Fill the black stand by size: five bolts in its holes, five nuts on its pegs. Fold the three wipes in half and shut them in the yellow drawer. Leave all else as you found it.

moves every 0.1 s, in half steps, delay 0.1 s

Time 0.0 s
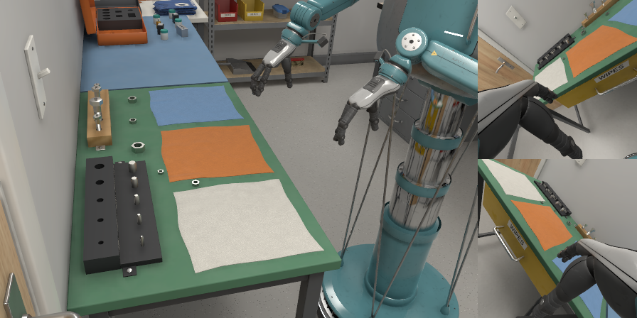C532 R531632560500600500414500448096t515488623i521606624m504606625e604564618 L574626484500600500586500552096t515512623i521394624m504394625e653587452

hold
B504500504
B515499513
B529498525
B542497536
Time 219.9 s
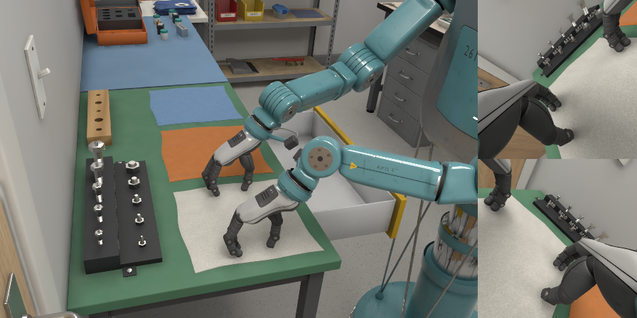C532 R500649457499600500403499475050t515514624i521579625m504579625e576598513 L511649411499600500597501525050t515486624i521422625m504421625e604597394

Li501499500
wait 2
Rt500501500 Lt500499500i500501500
Rt500506500i500496500m500498500 Lt500493500i500504500m500502500
R500510500t501511499i499493499m500497499 L502508501t501488499i500508500m500504500
Rt501514498i499491499m500496499 Lt501484498i500509499m500505499
Rt502519497i500489498m500494499 Lt502481497i499512498m500507499
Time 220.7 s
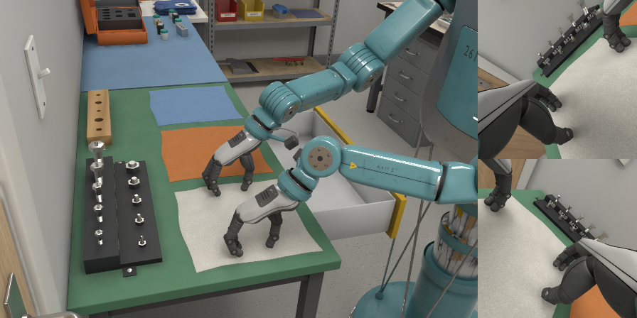C532 R500649457500600500403500475044t514516624i521574625m504576624e577598513 L511649411499600500597501525039t515478624i521425625m504423625e604597394

R499508502t502520497i500491499m500495500 Li499511498m500507499
Rt501514498m500495500 Lt500496499i500508499m500504500
Rt500505499i500498500 L503508499t498514502i501494501m500497501
Rt500498501m500496500 Li501491502m500494502
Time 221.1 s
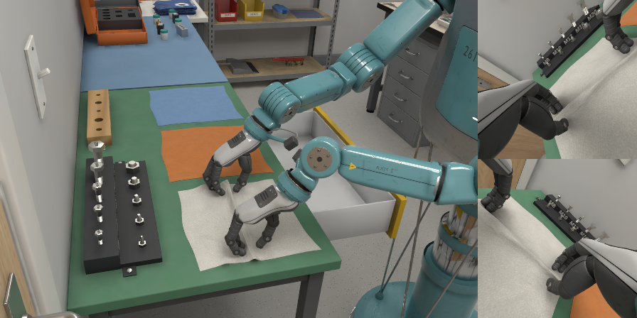C532 R499650456499600499403499475020t516534622i521566624m504572624e577598513 L511650411499600500597501525025t516470622i521431624m504429624e604597394

R500500500500500500500i500500501 L500500500500500500500t499512502i501490501
Lt500508501i500490501m500494501
Rt500500501i500499500m500497500
Rt500501500i500499500m500497500 Li500496500m500496501
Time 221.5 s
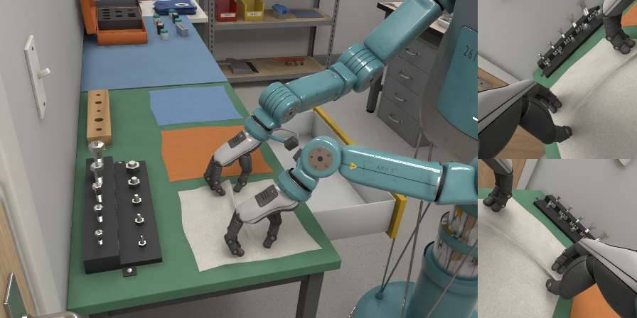C532 R500650456499600499403499475021t516531623i521565624m504568624e577598513 L511649411499600500597501525044t515481624i521421626m504423625e605597394

Rt500502500i500499500 Li500499500
Rt500501500 Lt500503501i500501500
Rt500499501m500500501 Li500504500
Rm500500501 Li500504500m500499501
Lt500503500m500499500
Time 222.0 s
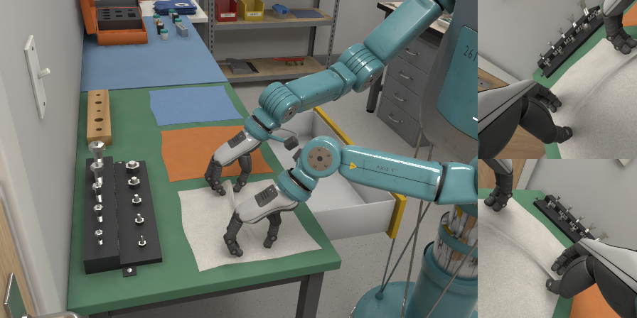C532 R499649456499600499403499475019t516532623i521564624m504567625e577598513 L511649411499600500597501525044t515482625i521423626m504423626e604597394

R500504500t500498500i500501500 L500504500
R500506500t499495501i500503501m500501501 L500506500
R500508500t499494501i500504501m500502501 L500508500
Rt499493501m500503501 Lt501503500
Rt499493501i500503500 L502508501
Rt499492501m500504500 L502510501m499499500
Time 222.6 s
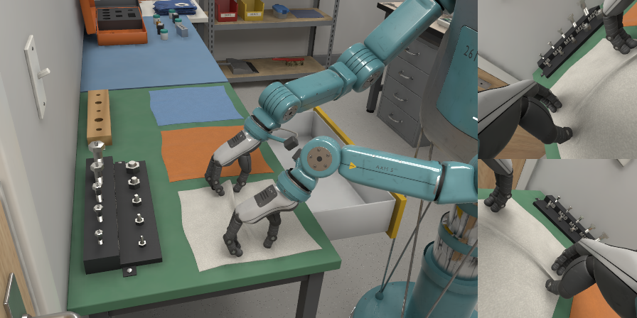C532 R499649456499600499403499475021t515530623i521567625m504566625e576598513 L511649411499600500597501525044t515482624i521424626m504424625e604597394

R502510501t499491502i501503501m500504501
Rt500491502m500504501
Rt500490502m500503501
Rt500489501i500502500 Lt501503501
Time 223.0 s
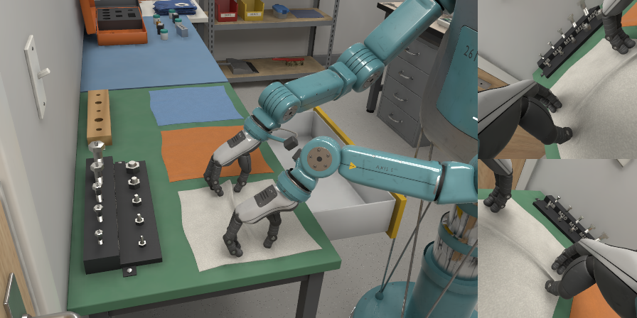C532 R499649456499600499403499475025t515528624i521568626m504569625e576598513 L511649411499600500597501524044t515482624i521424626m503424625e604597394

Lm500499501
Rt499489501
Rt499489501i500502500
Rt499493501i500500501m500500501 Lt501500500i500502500m501502500
Rt500501501i500496500m500496500 Lt501495500i500506500m501505500
Rt500502501i500495500m500495500 Lm500506500
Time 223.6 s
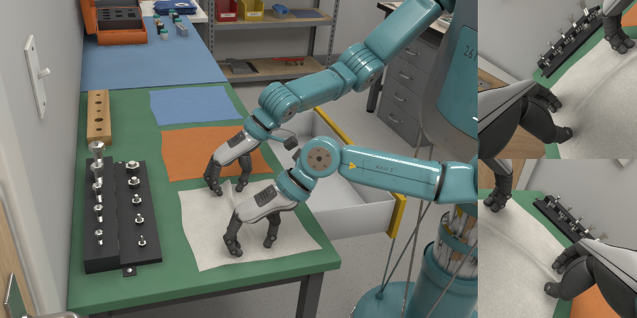C532 R499649456499600499403499475029t515525624i521569626m504569625e576598513 L511649411499600500597501524043t515482625i521425626m504424626e604597394

Rt500503501i500493500m500495500 Lt500495500i500506500
Rt500505500i500494500m500495500 Lt500494500i500506500m500506500
Rt500505500i500494500m500495500 L501510498t501494500i500506500m500506500
R499510502t500506500i500493500m500494500 Lt501493500i500506500m500506500
